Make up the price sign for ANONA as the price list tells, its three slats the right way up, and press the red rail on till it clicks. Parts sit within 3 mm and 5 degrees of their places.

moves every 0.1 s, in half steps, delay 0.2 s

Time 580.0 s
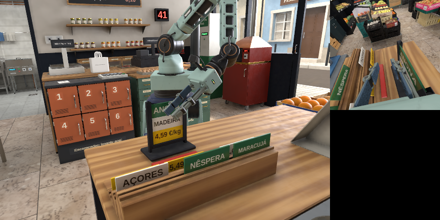C516 R505560426428557462453500588042e562452508

R511568471
R507544480497500500500
R504520491
R502508497
R500500500501498498500
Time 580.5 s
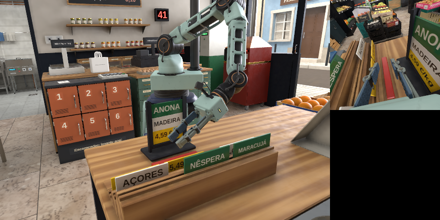C516 R507576419426555461454501589042e567469499

hold
hold
R499516494
R497534490501500498500
R494548491502500497500
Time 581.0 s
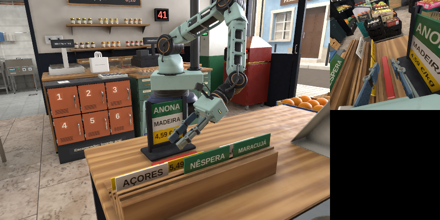C516 R507577418426555461453501589042e567469499

R493548493
R492544497
R495536497
R498522499
hold
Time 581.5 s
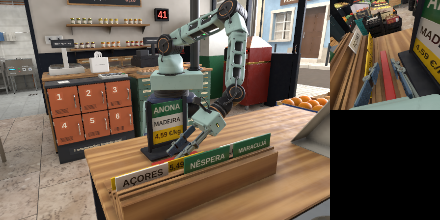C516 R505589416427557462454500589042e568479494

hold
R500498500498500499473
hold
hold
hold
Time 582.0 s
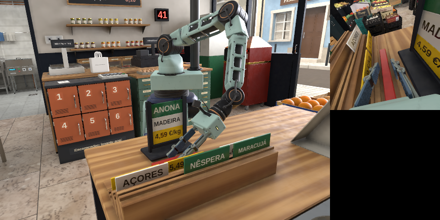C516 R505590416427557461453501588031e568479494

hold
hold
hold
hold
R500484500
R500464500502500501500
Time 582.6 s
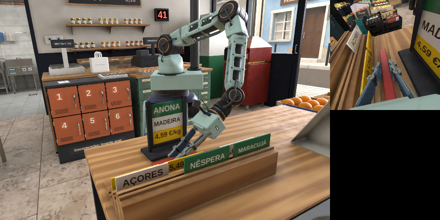C516 R505590416427557461453501588024e568479494

R499440502
R497422508
R497410518
R496404526
R493402534e483418552
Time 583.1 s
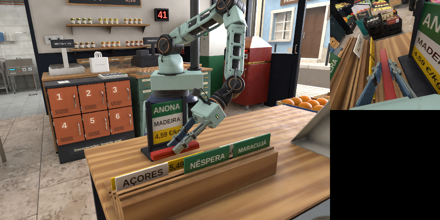C516 R505576418428557461453500588024e565464499

R492402539
R491408543499500502500
R488412551
R486422564500500503500
R485434576
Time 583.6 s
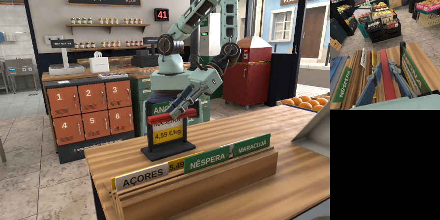C516 R503550428428557461453501588024e557441516

R482452583500500503500
R482470583
R487486567
R492496546
R496500522
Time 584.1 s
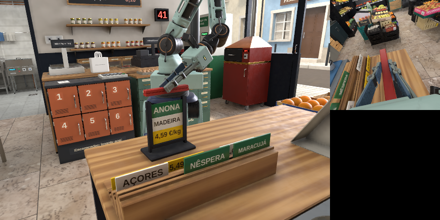C516 R499536450428557460452501588024e545426533

R498500506500500500500
hold
hold
R502504480
R505508462500498500500e523518482
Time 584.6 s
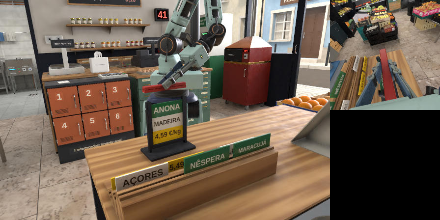C516 R498536454428557461452501588024e544425534

R506512457e525520479
R506516465498498499500e522518479
R504520478e520518482
R500524493e518516488
R500524500e517514490
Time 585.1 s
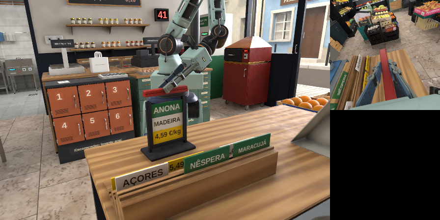C516 R499539445428557460452501587024e550431528

R500522500e517514490
R500520500e516512492
R500518500e512510494
Re506506495
hold
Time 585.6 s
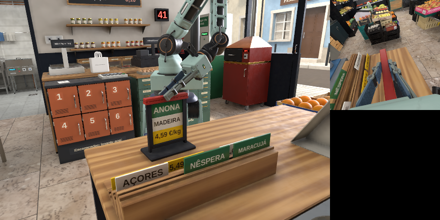C516 R499544445428556459451501587024e555435526

hold
hold
R500504500
R500496500
hold
hold
